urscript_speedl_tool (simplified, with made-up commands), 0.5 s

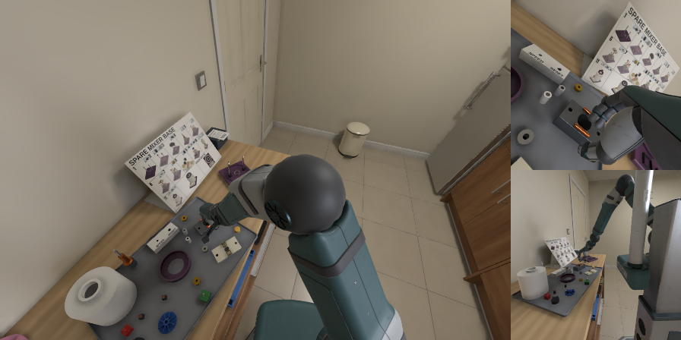R -170 689 390, -2 100 4, -68 -4 73, 35, tips 15 22 124, 24 72 125, 6 72 125. Base. Camera 780, 0 71 70, 100 0 0

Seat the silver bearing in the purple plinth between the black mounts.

speedl(in_tool([0.104, -0.062, 0.043, 0.00, 0.04, -0.17]), a=5)
rq_move(162)
set_thumb([0.000, 0.000, 0.000])
set_index([0.000, 0.000, 0.000])
set_middle([0.000, 0.000, 0.000])
set_base([0.000, 0.000, 0.000])
